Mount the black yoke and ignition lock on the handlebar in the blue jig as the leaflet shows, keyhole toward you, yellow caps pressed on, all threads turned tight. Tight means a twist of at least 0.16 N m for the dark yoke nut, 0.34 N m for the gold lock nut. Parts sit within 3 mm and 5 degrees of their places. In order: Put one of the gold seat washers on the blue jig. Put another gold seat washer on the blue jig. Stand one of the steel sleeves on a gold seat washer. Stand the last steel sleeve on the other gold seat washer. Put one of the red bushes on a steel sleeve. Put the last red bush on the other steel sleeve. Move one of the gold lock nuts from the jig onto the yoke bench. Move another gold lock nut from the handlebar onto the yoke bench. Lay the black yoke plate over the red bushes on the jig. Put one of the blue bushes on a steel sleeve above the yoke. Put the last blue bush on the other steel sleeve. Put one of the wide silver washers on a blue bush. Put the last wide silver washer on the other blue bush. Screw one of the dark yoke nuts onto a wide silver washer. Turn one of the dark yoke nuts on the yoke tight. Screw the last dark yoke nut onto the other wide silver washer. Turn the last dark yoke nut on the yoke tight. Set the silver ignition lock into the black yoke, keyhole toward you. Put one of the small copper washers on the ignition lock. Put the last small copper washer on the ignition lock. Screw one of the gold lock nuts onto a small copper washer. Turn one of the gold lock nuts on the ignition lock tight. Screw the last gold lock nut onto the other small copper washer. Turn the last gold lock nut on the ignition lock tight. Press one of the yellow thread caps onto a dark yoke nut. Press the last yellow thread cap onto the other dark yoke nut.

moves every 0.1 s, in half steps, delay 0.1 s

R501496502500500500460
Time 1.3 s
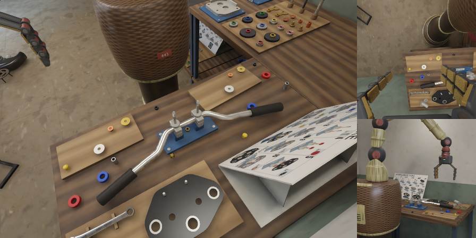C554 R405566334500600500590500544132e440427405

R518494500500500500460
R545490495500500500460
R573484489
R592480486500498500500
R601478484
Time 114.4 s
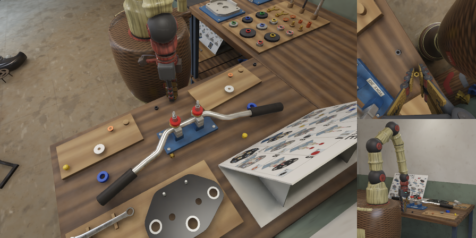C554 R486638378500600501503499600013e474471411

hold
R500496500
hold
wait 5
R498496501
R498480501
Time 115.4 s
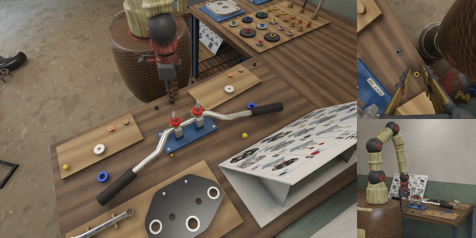C554 R486638377500600501503499600032e474471411

R498454501
R498424500498502500500
R499404498500504500500
R501394488500512502500
R503394472500528502500
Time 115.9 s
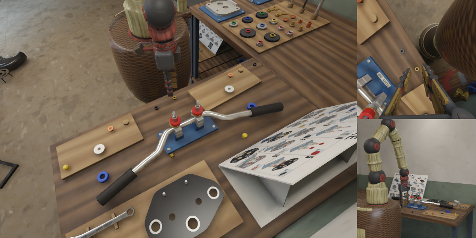C554 R486625377500600500504500600032e470464424

R505406456498546501500
R506422442498560501500
R507438432498570501500
R507454430496574501500
R507466430495574503500
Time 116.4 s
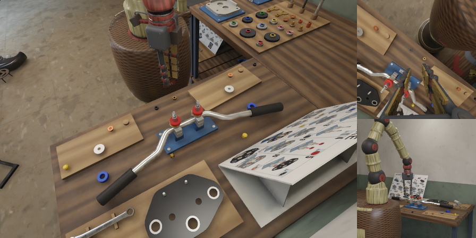C554 R487603366499600498544503590032e466458435

R506474434497574505500
R509478432497574505500
R509484432495574503500
R507490432495574503500
R506494434497572505500
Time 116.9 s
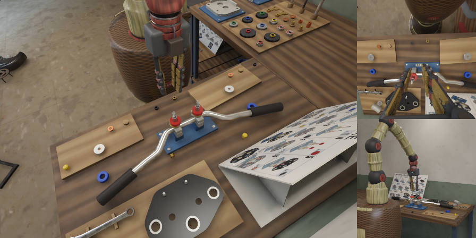C554 R490597347494600498590507543032e470459424

R506496434499572506500
R508498434499574504500
R506502434499574504500
R505508437499572506500
R505514439499572506500
